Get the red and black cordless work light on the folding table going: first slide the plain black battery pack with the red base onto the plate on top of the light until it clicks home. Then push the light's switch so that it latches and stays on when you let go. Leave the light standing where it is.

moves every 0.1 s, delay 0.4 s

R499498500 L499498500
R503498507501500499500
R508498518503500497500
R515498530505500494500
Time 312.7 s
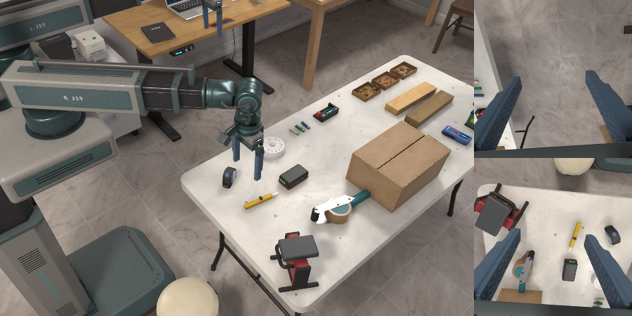C545 R509708444500600500437500578080e483645445 L478708634500600499439500579080e458645620

R520497539506500492500
R522496544507500492500
R522495545507500491500
R522494544507500491500
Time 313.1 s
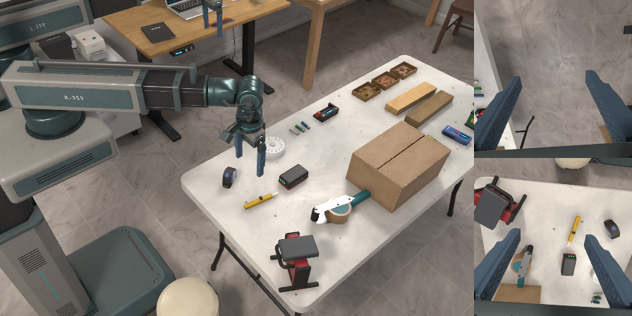C545 R511708449503600503438500578080e484645447 L478708634500600499439500579080e458645620

R523493544507500491500
R523492543507500491500
R522491544507500491500
R522490545507500491500
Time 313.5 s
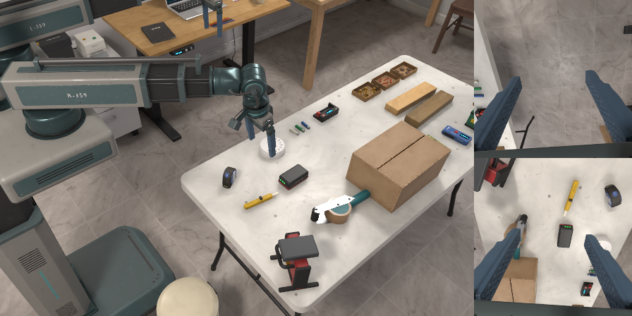C545 R521706468516598512437500578080e486645457 L478708634500600499439500579080e458645620

R523489544507499492500
R520489539507499493500
R516490531505500494500
R509493520504500495500
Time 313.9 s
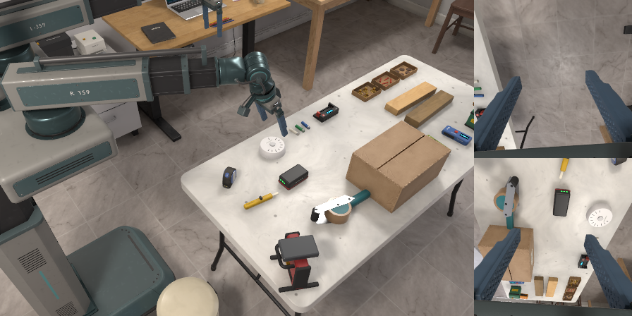C545 R531704487528594522438501578080e489645468 L478708634500600499439500579080e458645620

R503496508
R499498501501500499500
hold
hold
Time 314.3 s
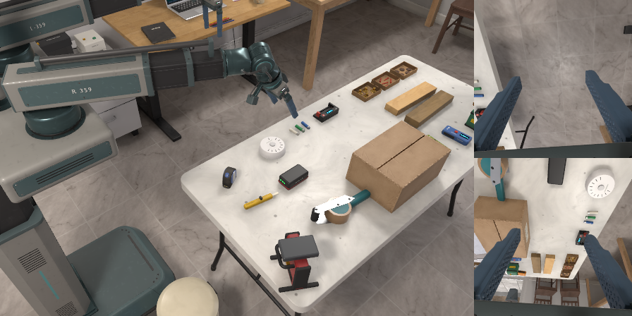C545 R540700503537588529437500578080e492645478 L478708634500600499439500579080e458645620

R499500499 L499500499
R499502499 L499502499
R499505500e501507501 L499505500e500507500
R499509500e501510501 L499509500e500510501
R499513500e501514501 L499513500e500514500
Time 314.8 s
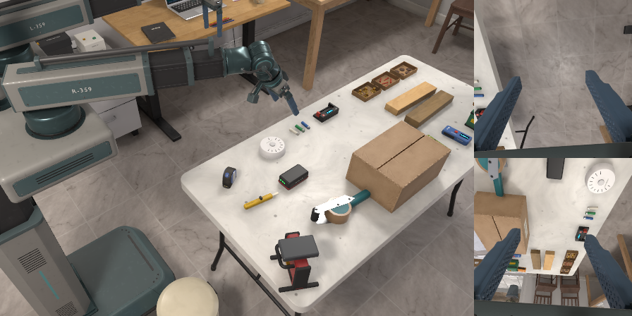C545 R540700504538588530437500578080e493645479 L478708634500600499439500579080e458645620

R499516499e501518500 L499516500e500518500
R499519499e501520501 L499519499e500520500
R499522499e502522501 L499521499e500522500
R499524500e503522502 L499524500e500522500
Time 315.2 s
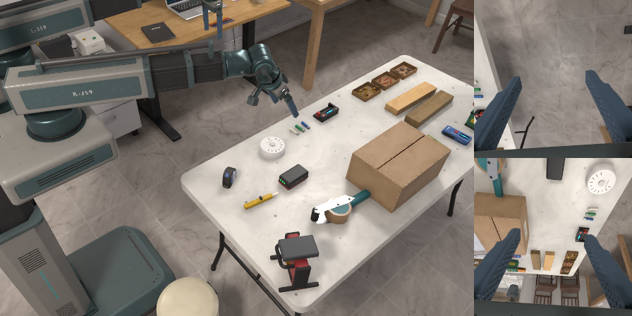C545 R540703504538587531437500578080e492648479 L478710634500600499439500579080e458648620

R499527500e504522503 L499527500e500522501
R499527500e503522503 L498527500e500522500
R499525500e502522502 L499527499e500522500
R499524499e500522500 L499526499e500522500
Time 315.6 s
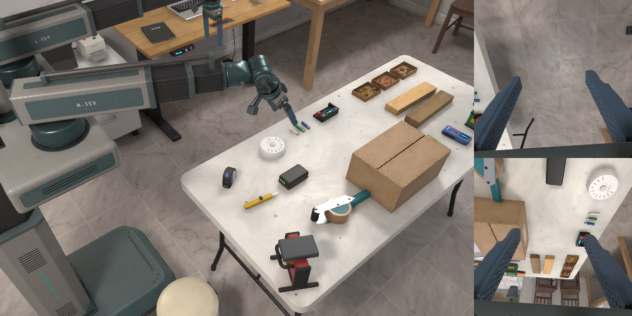C545 R540710504538587530437500578080e493656478 L478718634500600499439500579080e458656620

R499525499e501522501 L499527500e500522500
R499525500e501522501 L499527500e500522501
R499524500e501522501 L499526500e500522500
R499524500e501522501 L499526499e500522500
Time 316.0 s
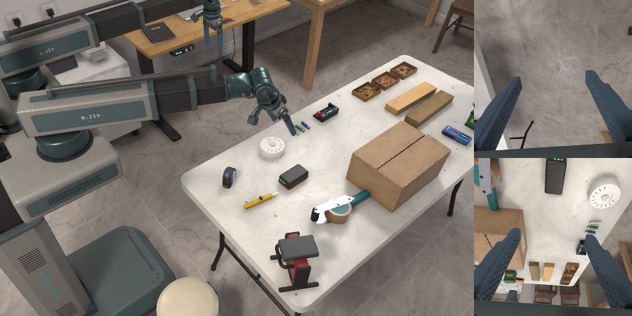C545 R540722504536588529437500578080e493666479 L478729634500600499439500579080e458666620

R499525499e501522501 L499526499e500522500
R499525499e501522501 L499527500e500522500
R499525500e501522501 L499527500e500522501
R499525500e501522501 L499527500e500522500
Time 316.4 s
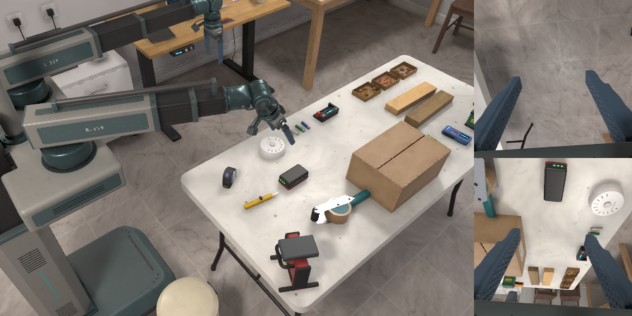C545 R540732504537588530437500578080e493676479 L478739634500600499439500579080e458676620

R499526500e501522501 L499528500e500522500
R499524499e501522500 L499526500e500522500
R499524500e500522500 L499526500e500522500
R499525500e501522501 L499527499e500522500
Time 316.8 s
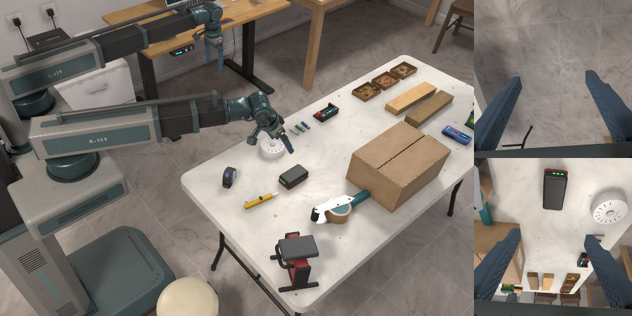C545 R540742504537588529437500578080e493686479 L478749634500600499439500579080e458686620

R499525500e501522501 L499527499e500522500
R499525499e501522501 L499527500e500522500
R499525499e501522501 L499526500e500522500
R499526500e502522501 L499528500e500522500
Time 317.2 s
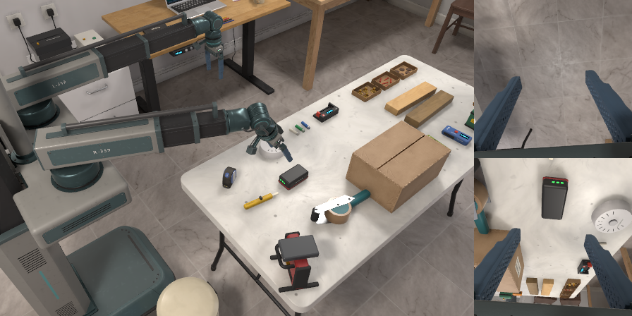C545 R540750504537588530437500578080e493696479 L478758634500600499439500579080e458696620

R499525500e501522501 L499527499e500522500
R499525500e501522501 L499528499e500522500
R499524499e500522500 L500526500e501522500
R499525499e501522501 L500527500e501522501
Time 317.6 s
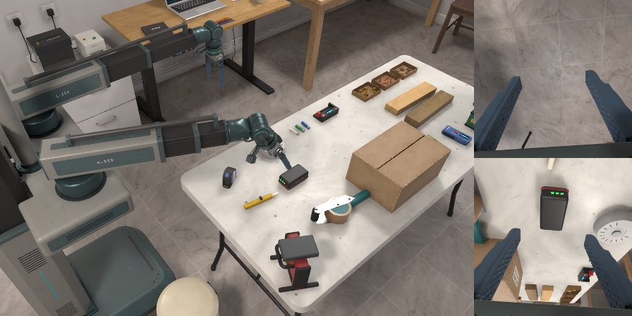C545 R540762504537588529437500578080e493706479 L478769634500600499439500579080e458706620

R499525500e501522501 L499527500e500522500
R499525500e501522501 L499526500e500522500
R499525500e501522501 L499527500e500522500
R500525500e501522501 L499527500e500522500
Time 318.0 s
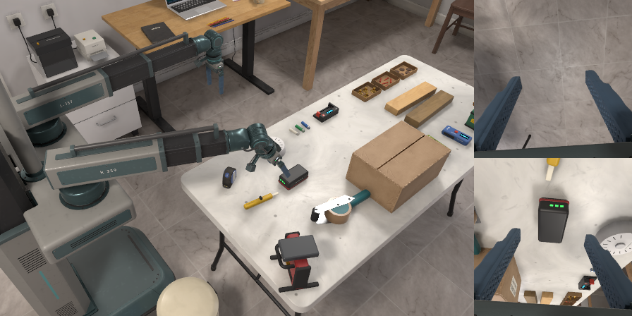C545 R540771504536588529437500578080e493716479 L478778634500600499439500579080e458716620

R500523500e501522500 L499525499e500522500
R499521499e499522499 L499523499e500522500
R499518499e497522498 L499520500e500522500
R499514500e499516499 L500515500e500516501
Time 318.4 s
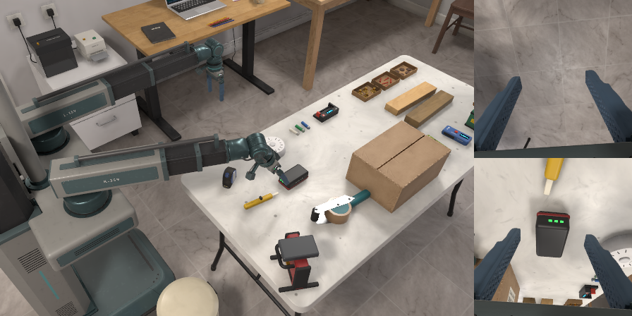C545 R540782504536588529437500578080e493726479 L478789634500600499439500579080e458726620

R499509500e500511501 L500509500e500511500
R499504500e500506501 L499504500e500506500
R499501499
hold
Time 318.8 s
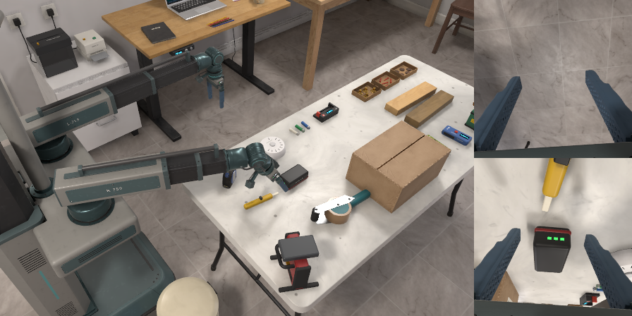C545 R540791504538587530437500578080e493736478 L478799634500600499439500579080e458736620

hold
hold
R506500506499500501500
R513502512498500502500
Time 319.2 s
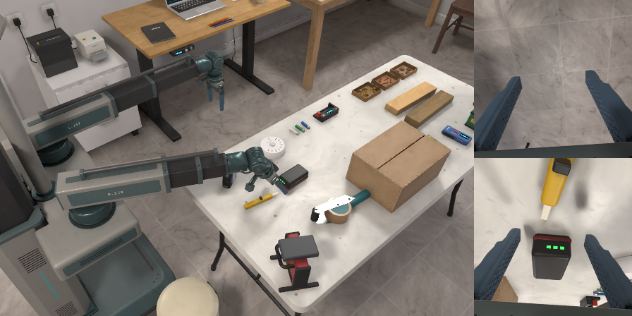C545 R540794504538587530437500578080e493739478 L478802634500600499439500579080e458739620

R520504517497500504500 L500499499
R523504519496500505500
R524505520496500505500
R522505519495501506500
R519504516496500505500 L499498500
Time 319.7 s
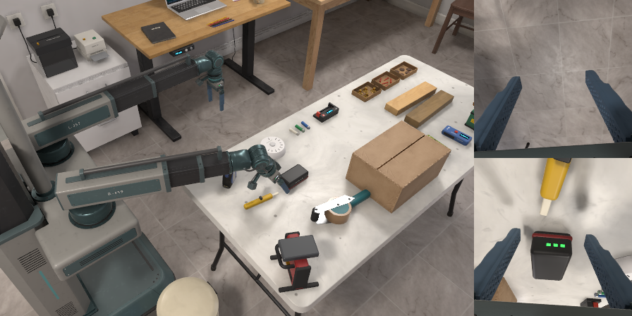C545 R543795506536589529437500578080e497739482 L478802634500600499439500579080e458739620

R514502512497500504500
R507500505498500502500
R502499502499500501500
R499498500
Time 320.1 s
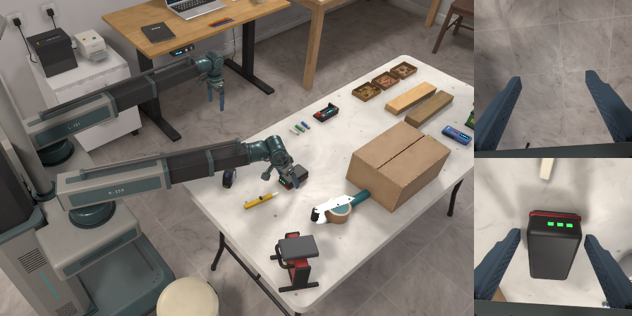C545 R553798515529593523438500578080e512739492 L478802634500600499439500579080e458739620

R499498500500500500460
R499498499500500500460
R499498499500500500460
hold
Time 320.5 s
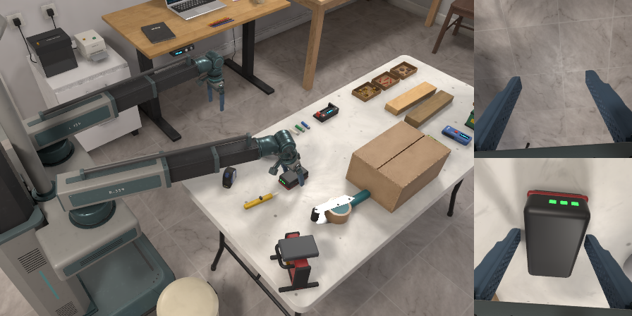C545 R557799518525595520438500578080e518739497 L478802634500600499439500579080e458739620

hold
R499497500500500499460
R499497500500500500490
R499498500500500500490
R500498500500500500490
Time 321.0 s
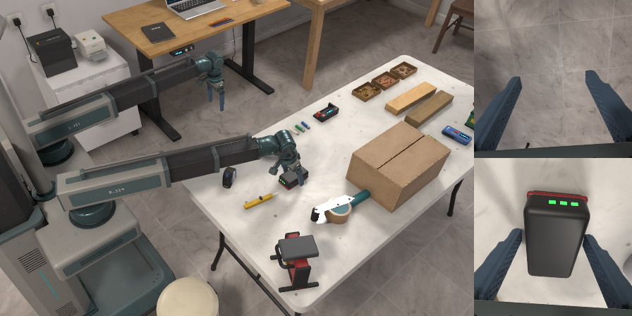C545 R557799518525595520438500578069e519739497 L478802634500600499439500579080e458739620

hold
hold
hold
hold
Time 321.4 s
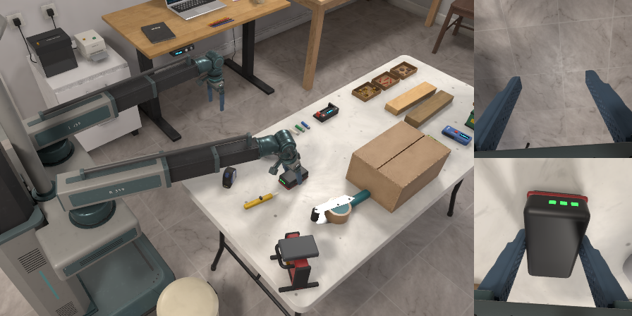C545 R557799518525595520438500578060e519739497 L478802634500600499439500579080e458739620

hold
R499496500 L499497500
R499492500e499494499 L499492500e500494501
R499485500e499488499 L499485500e500488500
R499478499e499482499 L499479500e500482500
R499472499e497479498 L499473500e500479500
R499468500e495478497 L499469500e500478500
R499468500500500500500e496478497 L499469499e500478500
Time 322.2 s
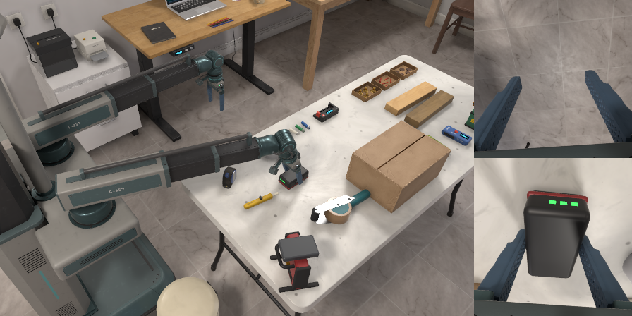C545 R558798518525595520438500578060e519738497 L478801634500600499439500579080e458738620

R499468500e497478498 L499468499e500478500
R499469500e499478499 L499469500e501478500
R499469500e499478500 L499469500e501478501
R499469499e499478499 L499468500e501478501
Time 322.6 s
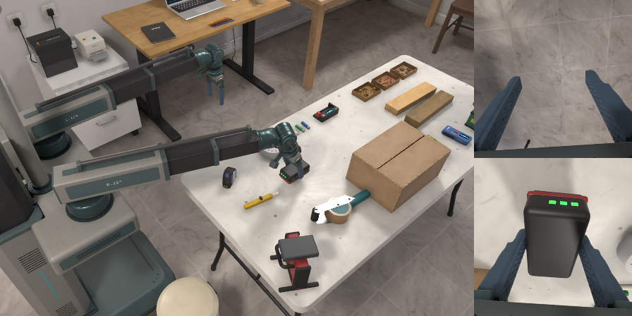C545 R557789518526595520438500578060e518729497 L478792634500600499439500579080e458729620

R499469499e499478499 L499469500e501478500
R499470500e500478500 L499470500e501478500
R499470500e499478500 L499469500e501478500
R499470500e499478500 L499470499e501478500
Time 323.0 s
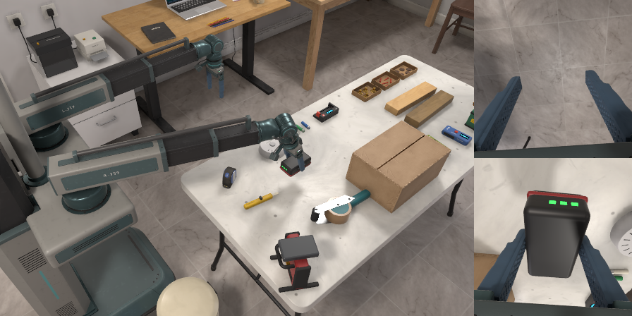C545 R557779518526594521438500578060e518719496 L478782634500600499439500579080e458719620

R498473499e501478501 L499472499e501478500
R498478499e503480502 L499478500e501480500
R499487500 L499487500
hold
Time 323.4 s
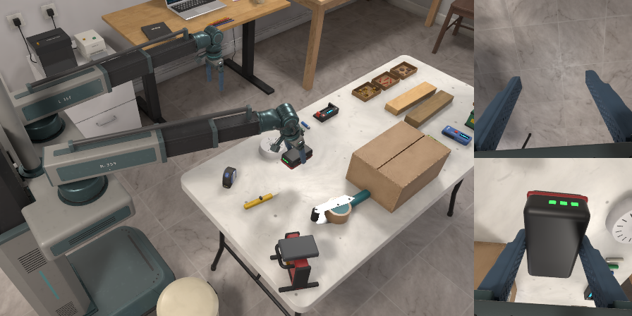C545 R558769518526594521438500578060e518709496 L478772634500600499439500579080e458709620

hold
hold
hold
R495497488500502499500
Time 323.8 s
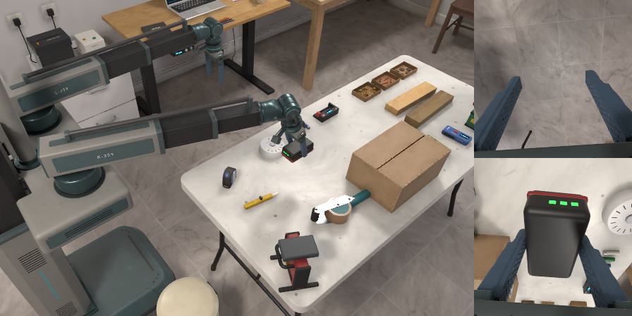C545 R557761518525595520438500578060e518701497 L478764634500600499439500579080e458701620

R490496475500503499500
R485496463501505499500
R483496456501506500500
R482497453500506500500
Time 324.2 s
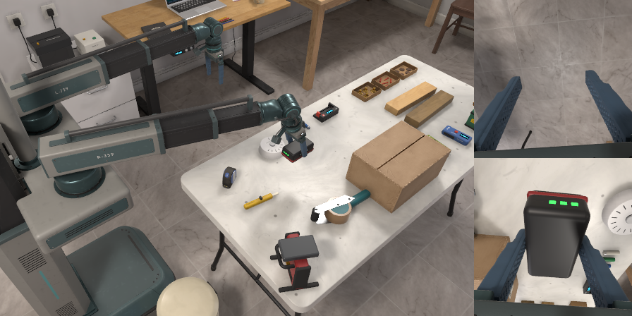C545 R557761518525595520438500578060e518701497 L478764634500600499439500579080e458701620

R482497454500506499500
R483497454500507499500
R483497454500507499500
R482497453500507499500
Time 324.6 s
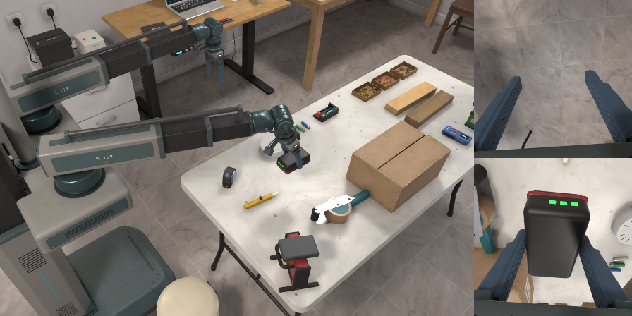C545 R551761501527594519444500583060e511701485 L478764634500600499439500579080e458701620

R481497453500507499500
R482497453500506499500
R483497454500506499500
R482497453500507499500
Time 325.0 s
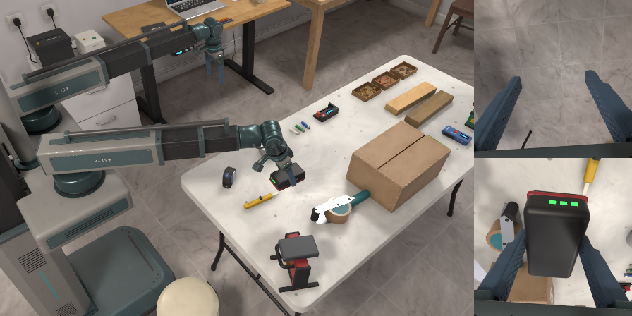C545 R544761481531594516452500588060e502701469 L478764634500600499439500579080e458701620

R482497453500507499500
R482497454500506500500
R482497453500507500500
R483497452500507499500
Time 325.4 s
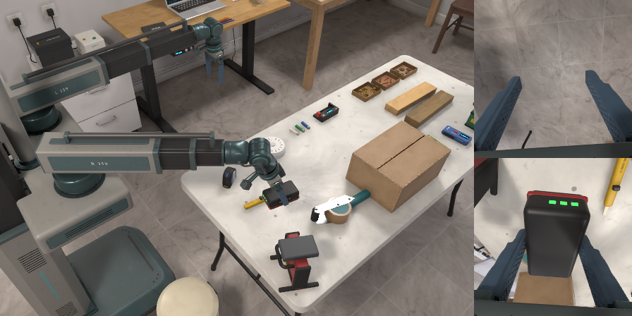C545 R537760461533593514461500592060e492701454 L478764634500600499439500579080e458701620

R485497452500507499500
R490497452500507500500
R497498454500507500500
R510499466499505501500
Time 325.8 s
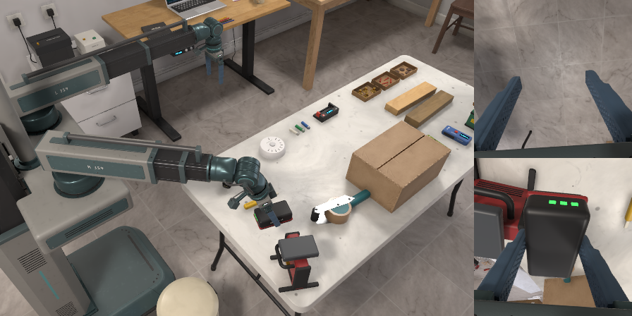C545 R530760440536593511471500596060e484701439 L478764634500600499439500579080e458701620

R522499480499503502500
R525499492499502502500
R521498498
R511497501
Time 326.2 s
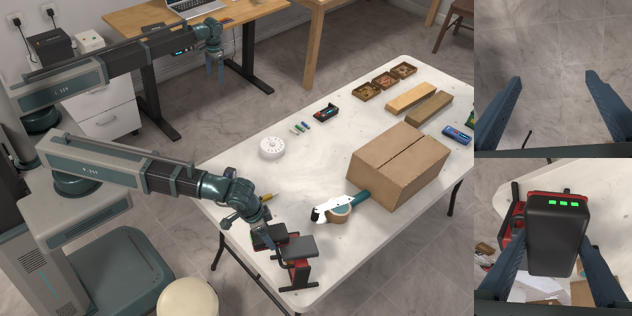C545 R527760420537593508480500598060e480701424 L478764634500600499439500579080e458701620

hold
R498497500
hold
R499498500
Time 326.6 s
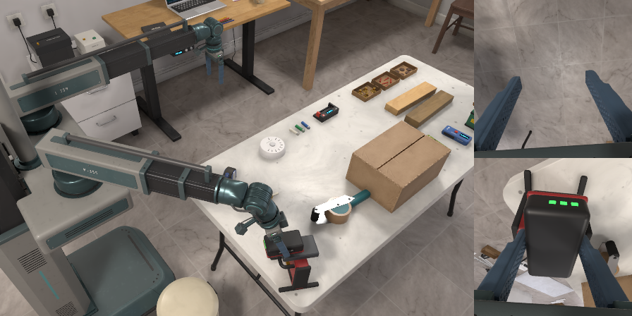C545 R537760417535593506483500599060e491701420 L478764634500600499439500579080e458701620

R503499501500500501500
R507500501500500503500
R511500502499500503500
R513499502499500503500
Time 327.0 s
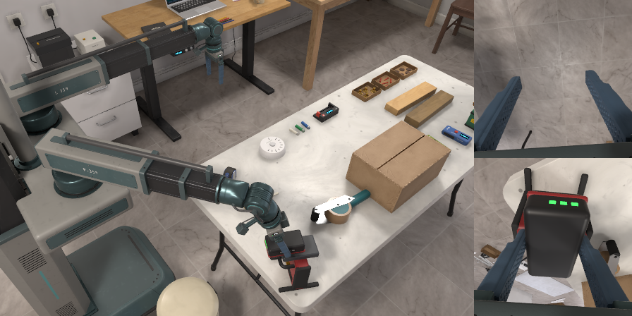C545 R538760417535593506483500598060e491701420 L478764634500600499439500579080e458701620

R513499503
R513498503
R511497503
R509497502
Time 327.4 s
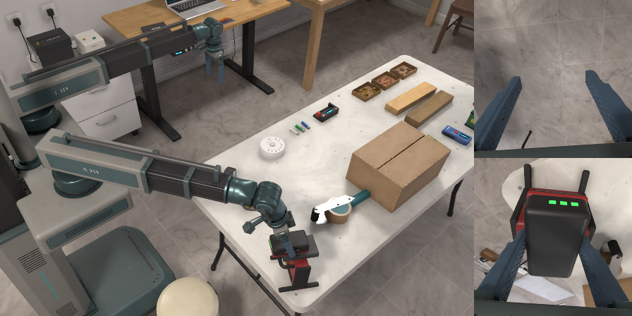C545 R542761418532595505483500598060e497701420 L478764634500600499439500579080e458701620

hold
R500497500
hold
hold
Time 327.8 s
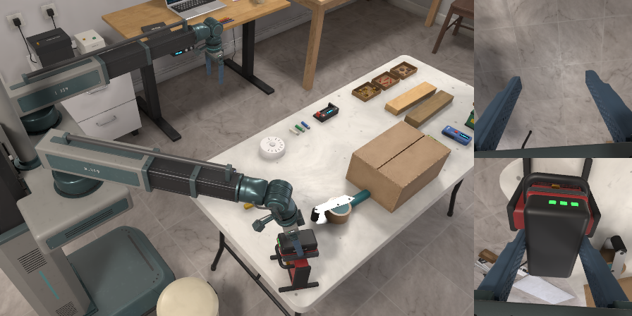C545 R547761419530595505483500598060e503701421 L478764634500600499439500579080e458701620

hold
R499499500 L499500500
R499500500 L499502500
R499500500
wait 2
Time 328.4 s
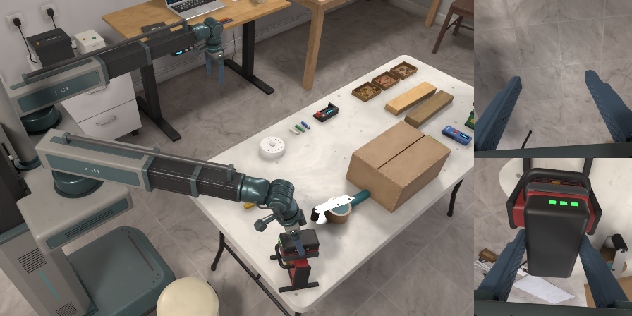C545 R548761419531595505483500598060e505701421 L478764634500600499439500579080e458701620

hold
hold
R499497500 L500497500
R499494500 L500494500
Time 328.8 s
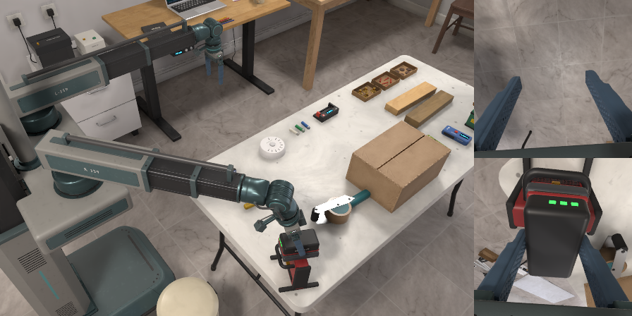C545 R548762419531595505483500598060e505702421 L478765634500600499439500579080e458702620

R499493500 L499493500
L498495500
R498496500
hold
hold
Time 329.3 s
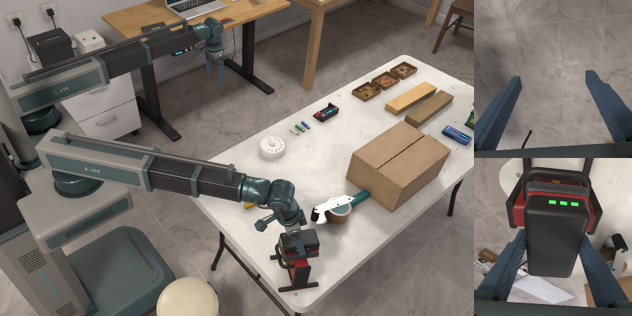C545 R549761419530595505483500598060e505701421 L479764634500600499439500579080e458701620

L498499500
R498499500 L498501500
R498501500 L498503500
R498501500
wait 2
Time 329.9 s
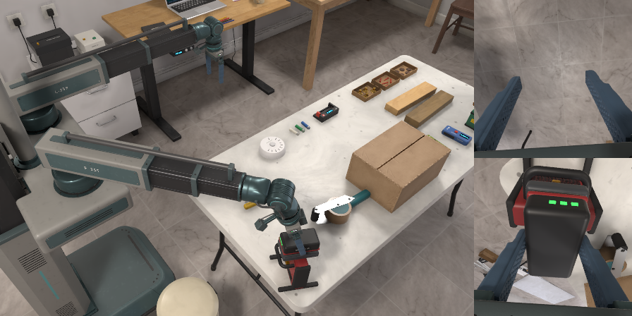C545 R548761419530595505483500598060e505700421 L478763634500600499439500579080e458700620

R499499500500500500520
hold
hold
hold
L499499500
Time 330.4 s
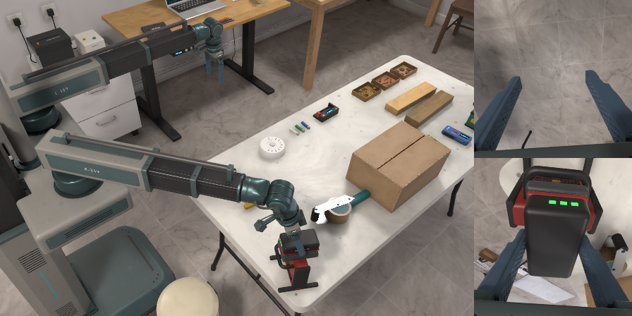C545 R548761419531595505483500598060e505702421 L478764634500600499439500579080e458702620

R496497500501500497500
R493493499502500493500
R490489498502500489500
R488485498502500485500
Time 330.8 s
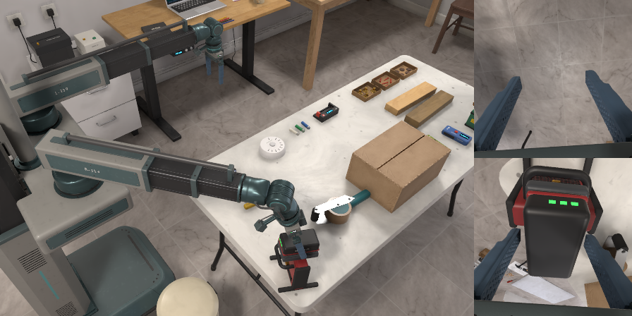C545 R548762419531595505483500598080e505702421 L478765634500600499439500579080e458702620

R486481499503500483500
R485479498503500483500
R483478497503500484500
R480476496503500483460
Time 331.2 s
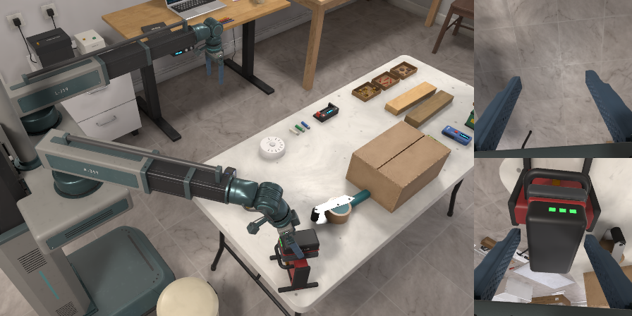C545 R546759418542590507483500599080e497702420 L478765634500600499439500579080e458702620

R477473496503499483460
R475471496503500483460
R477474496502500485460
R481478496502500488473
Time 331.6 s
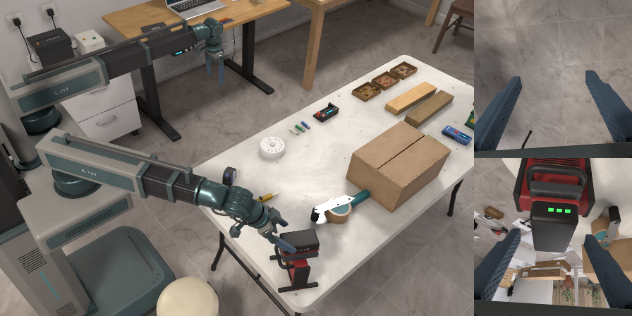C545 R540752417560579511483500599080e479702419 L478765634500600499439500579080e458702620

R488485497501500492500
R495493499
R499497500
hold
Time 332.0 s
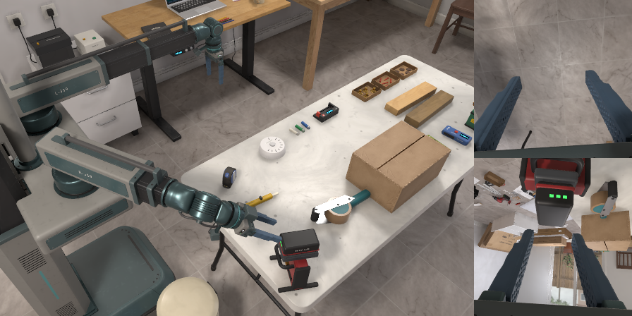C545 R529740416579560514482500598040e459702417 L478765634500600499439500579080e458702620

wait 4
R499500500 L499500500
R499504500e500506500 L499505500e500506500
R499510500e500512500 L499510500e500512500
R498516500e500517500 L499516500e500517500
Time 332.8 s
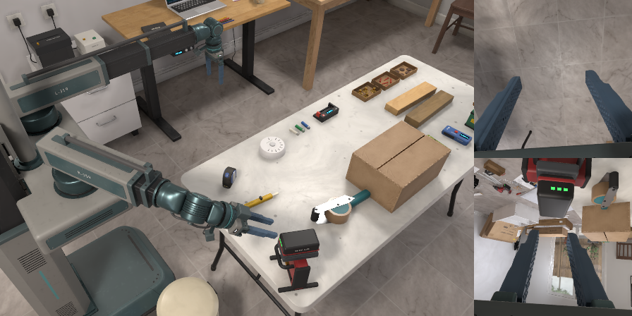C545 R528737415581556514482500598035e454702417 L478765634500600499439500579080e458702620

R499521500e500520500 L499521500e500520500
R499525500e502522500 L499526499e500522500
R499527500e503522500 L499528499e500522500
R499526500e502522500 L499528500e500522500
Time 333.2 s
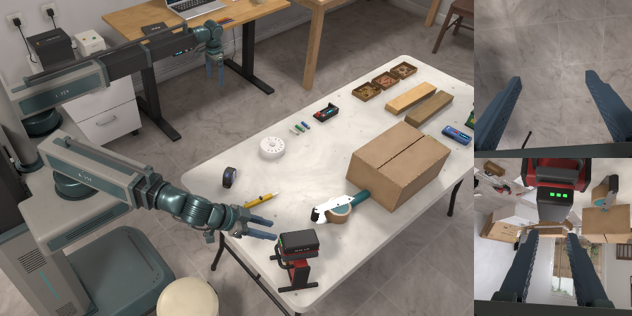C545 R528741415581556514482500598035e454704417 L478768634500600499439500579080e458704620

R499523500e501522499 L499527500e500522500
R498524500e500522500 L499528500e500522500
R498524499e500522499 L499528500e500522500
R499523499e501522499 L499527500e500522500
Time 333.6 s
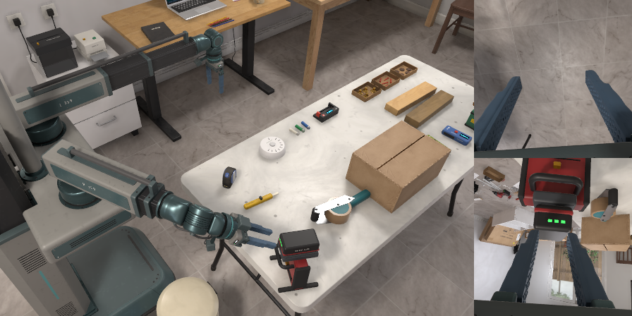C545 R527752415580558514482501598035e455714417 L478778634500600499439500579080e458714620

R499523500e500522500 L499527500e500522500
R499524500e501522500 L499528500e500522500
R499523500e501522500 L499527500e500522500
R499524500e501522500 L499528500e500522500
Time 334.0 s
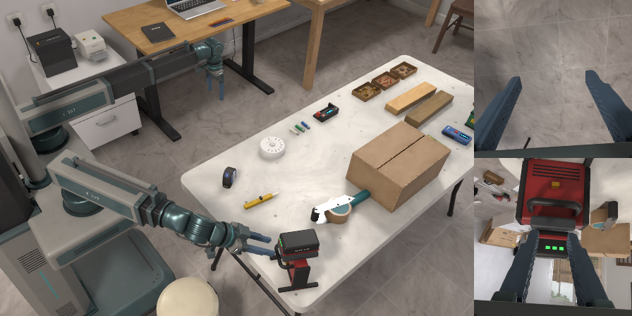C545 R527762415580558514482500598035e455724417 L478788634500600499439500579080e458724620

R499523500e501522500 L499527500e500522500
R499523500e500522500 L499527500e500522500
R499523500e501522500 L500527500e500522500
R499523500e500522499 L500526500e500522500
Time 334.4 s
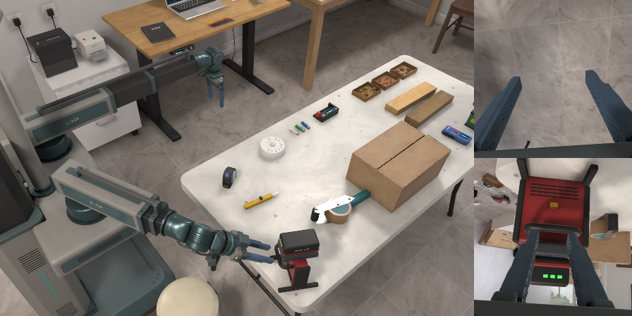C545 R527771415580558514482500598035e455734417 L478798634500600499439500579080e458734620

R499521500e500522499 L499525499e500522499
R499517500e498522499 L499521499e499522499
R499512499e499516499 L499515500e500516500
R499505499e500508499 L499506500e500508500
